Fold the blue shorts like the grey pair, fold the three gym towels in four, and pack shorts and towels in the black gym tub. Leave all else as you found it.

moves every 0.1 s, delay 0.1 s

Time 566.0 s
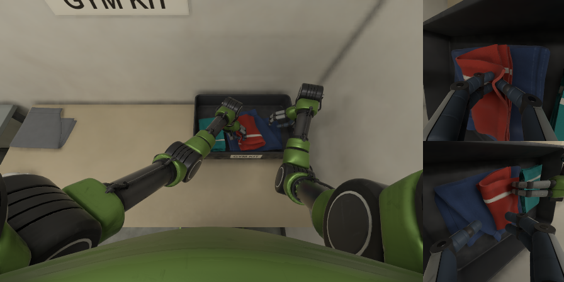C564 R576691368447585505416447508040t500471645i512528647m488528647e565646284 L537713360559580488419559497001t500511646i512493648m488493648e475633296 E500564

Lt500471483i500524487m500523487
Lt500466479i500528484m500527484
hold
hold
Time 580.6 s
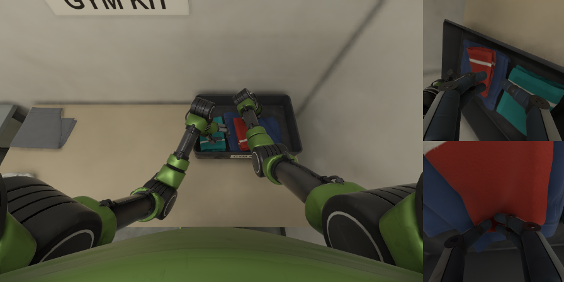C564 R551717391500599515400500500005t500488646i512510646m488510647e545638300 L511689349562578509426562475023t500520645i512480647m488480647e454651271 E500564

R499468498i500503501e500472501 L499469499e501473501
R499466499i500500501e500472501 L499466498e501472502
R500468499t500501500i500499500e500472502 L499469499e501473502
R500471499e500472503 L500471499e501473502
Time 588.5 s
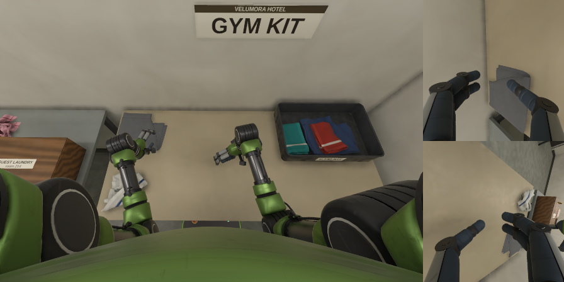C565 R509707321437575477430433475029t500476646i512523647m488522647e553655245 L423702348521564574489577437046t500532645i512469647m488469647e446655238 E500564

B497559501
B497555501
B497551500
B497547500
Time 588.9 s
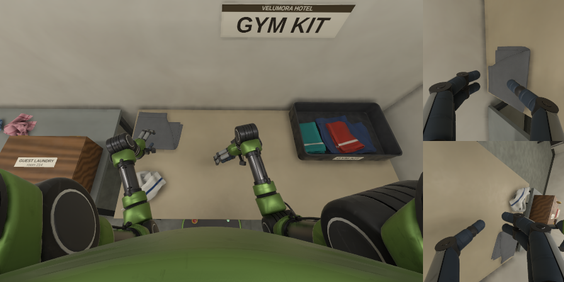C564 R508706325437575477430433475029t500476646i512523647m488522647e552655249 L421702352521564574488577437046t500532645i512469647m488469647e444655242 E500564

B498543500
B498539501
B498533500
B498528500
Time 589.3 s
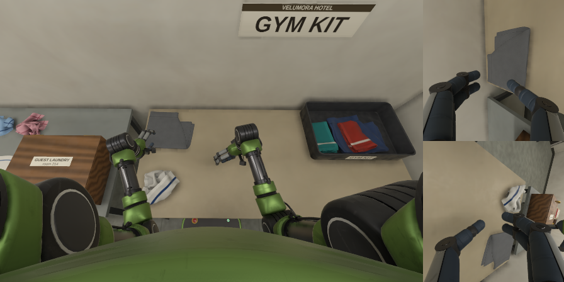C564 R513707324438575476430433474029t500476646i512523647m488522647e556655249 L426702351520564574489577437046t500532645i512469647m488469647e448655240 E500564

B499522500
B499517500
B500511500
B500506500
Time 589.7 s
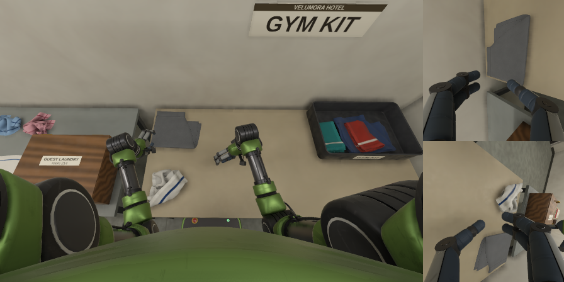C564 R511708322437575477430433475029t500476646i512523647m488522647e555657246 L424703349521564574489577437046t500532645i512469647m488469647e447656239 E500564

hold
hold
hold
hold
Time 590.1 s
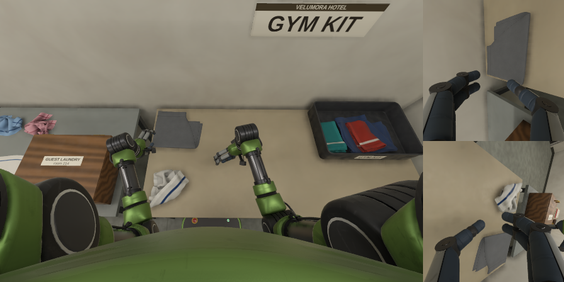C564 R511708322437574477430433475029t500476646i512523647m488522647e555657246 L425703349520564574488577437046t500532645i512469647m488469647e447656238 E500564

hold
hold
R500503499e500503501 L500503499e500503500
R500510499e500511501 L500510499e500511500
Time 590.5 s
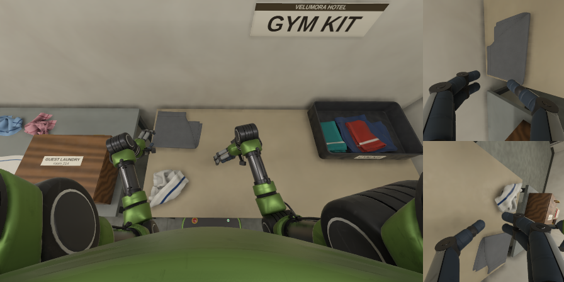C564 R511708322437574477430433475029t500476646i512523647m488522647e554657246 L424703349520564574488577437046t500532645i512469647m488469647e447656239 E500564

R501520499e500519500 L501519499e500520500
R501527499e500525500 L501527499e500525500
R501530499e500526500 L501530499e500526500
R500529499e500526500 L500529499e500526500
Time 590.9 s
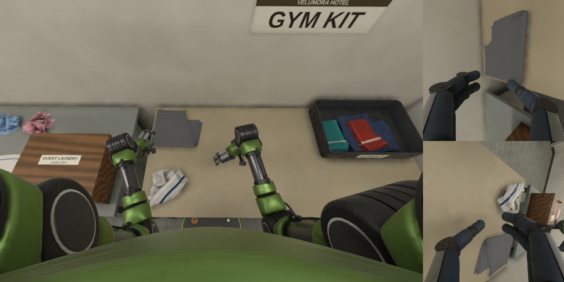C564 R513710323437574477430433475029t500476646i512523647m488522647e557657248 L426705350520564574489577437046t500532645i512469647m488469647e450657239 E500564

R500524499e500526501 L500524499e500526500
R500515499e500522501 L500514499e500522501
hold
hold
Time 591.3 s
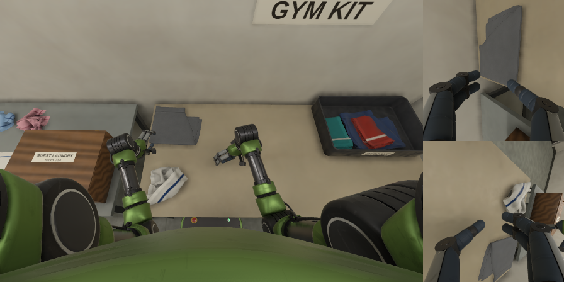C563 R509704327437574477430433475029t500476646i512523647m488522647e553652252 L423699355520564574488577437046t500532645i512469647m488469647e445652244 E500564

L500500499
hold
hold
R495501502500499500500
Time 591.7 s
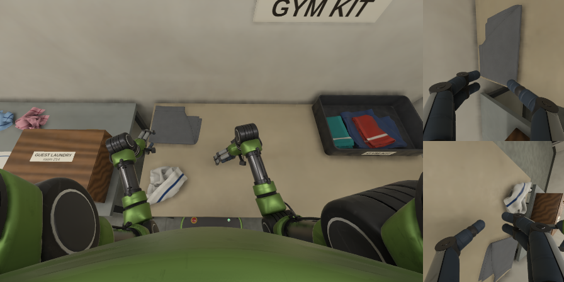C565 R512709321437574477430433475029t500476646i512523647m488522647e556658245 L425704348520564574489577437046t500532645i512469647m488469647e448657237 E500564

R490502504500498501500
R482503508499496502500
R476505510499495503500
R470508512498493503500
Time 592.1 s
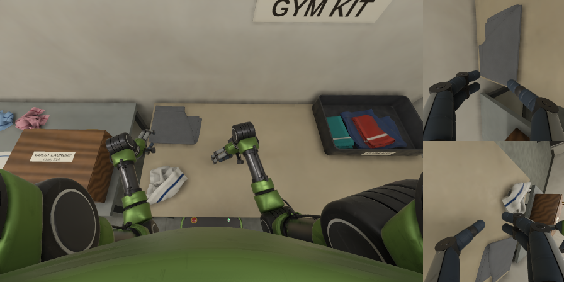C565 R508710322437573475432432473029t500476646i512523647m488522647e555657248 L425704348520564574489577437046t500532645i512469647m488469647e448657237 E500564

R466510512498492504500
R464511511498491504500
R464512510499492504500
R464513508499492504500
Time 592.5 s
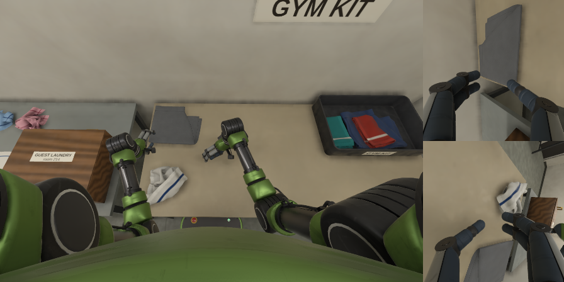C565 R496713326437570467437429469029t500476646i512523647m488522647e551656257 L425704348520564574489577437046t500532645i512469647m488469647e448657237 E500564

R465514506499492504500
R466515504498491505500
R466516502498491505500
R467517500498491504500
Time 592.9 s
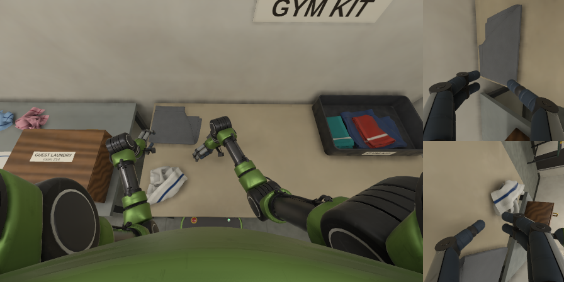C565 R484718328437566458445425464029t500476646i512523647m488522647e546654267 L425704347520564574489577437046t500532645i512469647m488469647e448657237 E500564

R467518498498491504500
R468519496498491503500
R469520493497491504500
R472520491498492503500 L501499499
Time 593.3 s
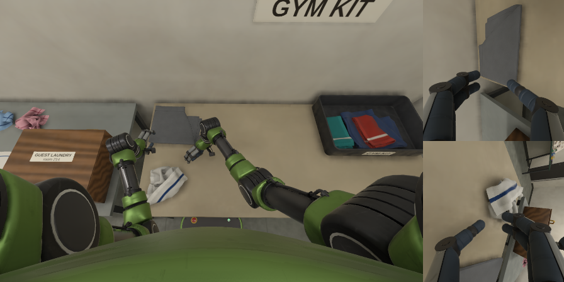C564 R471720332440562449453421461029t500476646i512523647m488522647e538645281 L424699351520564574489577437046t500532645i512469647m488469647e448652241 E500564

R475519490498493503500
R481516491499494502500
R487511493499496502500
R493506495
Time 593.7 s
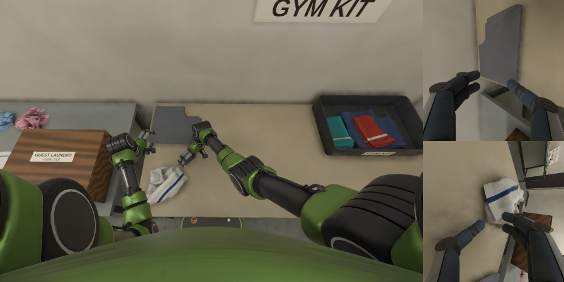C564 R463726329442558442459419459029t500476646i512523647m488522647e530639289 L424699351520564574489577437046t500532645i512469647m488469647e448652241 E500564

hold
hold
R501499499500500500500
hold
hold
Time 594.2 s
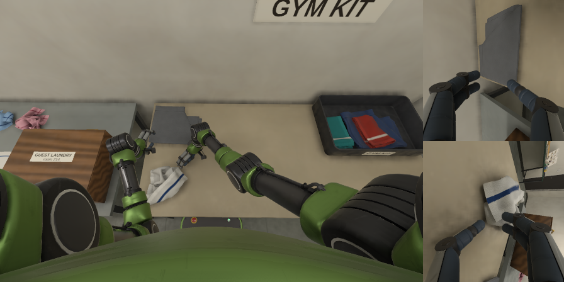C564 R462728328443557442460418459029t500476646i512523647m488522647e528637291 L424699351520564574489577437046t500532645i512469647m488469647e448652241 E500564

R500500499
R500501498
R499501497
R499502496
R498503495
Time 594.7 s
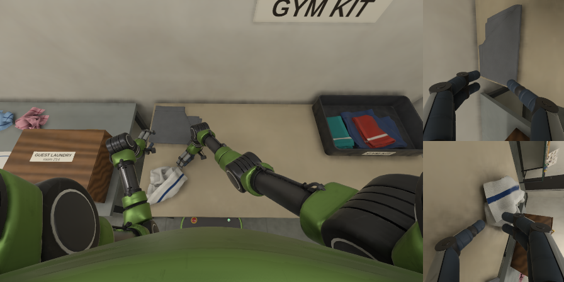C564 R461728328443557441460418459029t500476646i512523647m488522647e527637291 L424699351520564574489577437046t500532645i512469647m488469647e448652241 E500564

R497503495
R496503494
R495502494
R495501493500499500500
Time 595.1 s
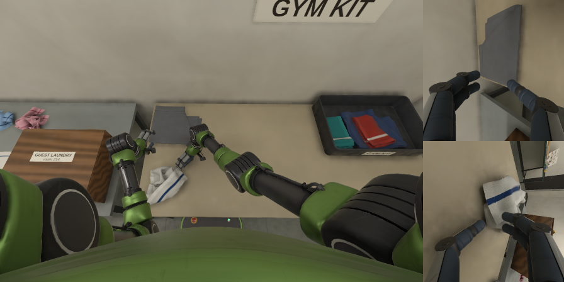C564 R460729327443557442460418459029t500476646i512523647m488522647e526637291 L424699351520564574489577437046t500532645i512469647m488469647e448652241 E500564

R495500493
R495499492
R495499492
R495499493
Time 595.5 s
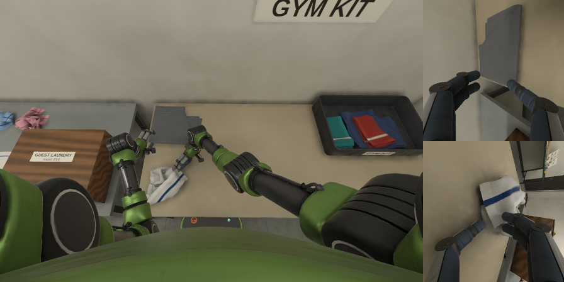C564 R458730325443557441460418459029t500476646i512523647m488522647e525637291 L424699351520564574489577437046t500532645i512469647m488469647e448652241 E500564

R496498494
R497496495
R498494495
R499492496
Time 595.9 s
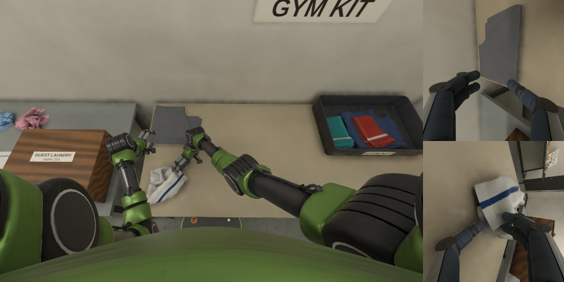C565 R458734318443557441460418459029t500476646i512523647m488522647e526642284 L426704347520564574489577437046t500532645i512469647m488469647e449657237 E500564

R499490497
R499490498
R499490498
R500491498
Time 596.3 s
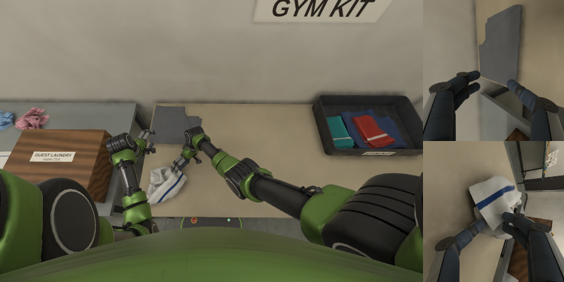C564 R456726322443557441460418459029t500476646i512523647m488522647e526639287 L424699351520564574489577437046t500532645i512469647m488469647e448652241 E500564

R500491498
R500492498
R501494498
R501495499
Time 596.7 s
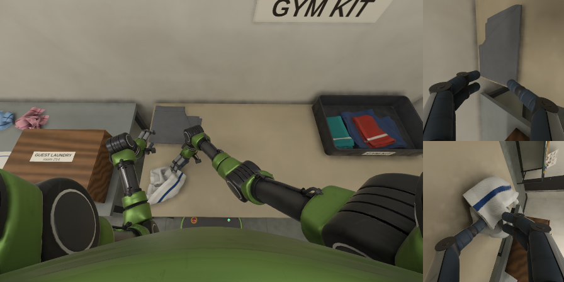C564 R455724321443557441460418459029t500476646i512523647m488522647e528640285 L424699352520564574489577437046t500532645i512469647m488469647e448652241 E500564

R501496499
hold
hold
hold
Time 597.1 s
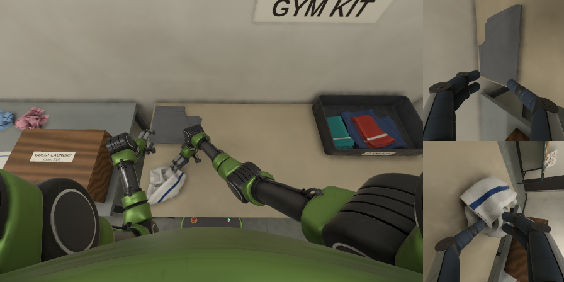C565 R456727317443557441460418459029t500476646i512523647m488522647e529646279 L426704347520564574489577437046t500532645i512469647m488469647e449657237 E500564

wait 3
R502500499
hold
hold
R501498498
R500497497
R500496496
